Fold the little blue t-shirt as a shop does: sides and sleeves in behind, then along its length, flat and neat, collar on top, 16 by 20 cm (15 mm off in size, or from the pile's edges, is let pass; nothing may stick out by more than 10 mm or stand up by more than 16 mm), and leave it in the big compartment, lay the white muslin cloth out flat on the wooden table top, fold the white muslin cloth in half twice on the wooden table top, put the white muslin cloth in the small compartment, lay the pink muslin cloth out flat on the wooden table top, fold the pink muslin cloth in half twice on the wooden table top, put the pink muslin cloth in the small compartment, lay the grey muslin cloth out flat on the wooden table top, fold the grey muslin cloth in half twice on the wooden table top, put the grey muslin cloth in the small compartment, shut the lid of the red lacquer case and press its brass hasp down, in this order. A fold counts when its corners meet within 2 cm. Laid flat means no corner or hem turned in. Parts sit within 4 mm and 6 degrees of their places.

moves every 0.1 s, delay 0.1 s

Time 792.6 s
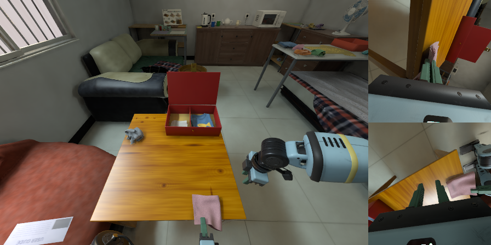C545 R567643301494600502474500403030e628550265 L519668270501551586500414551003e447622244 E500545

L500486506488497502500
L501486507488497502500
L501486508487497503500
L501485508487497503500
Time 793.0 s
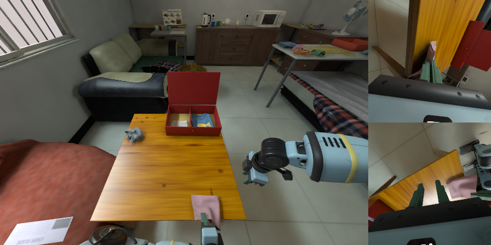C545 R567643301494600502474500403030e628550265 L519662273495567574500425567003e447621247 E500545

L500485509488497502500e504495511
L501486511488497502500
L501485512488497504500
L501485512488497505500
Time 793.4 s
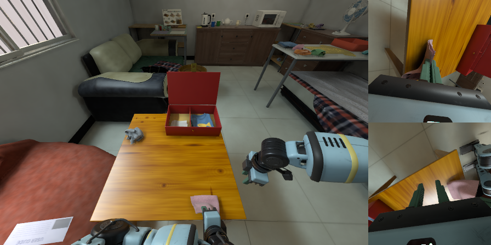C545 R567642301494600502474500403030e628550265 L520655277488579560500439579003e449618251 E500545

L502485514489497505500
L502486515490497504500
L502489512492498503500
L501493509495499502500
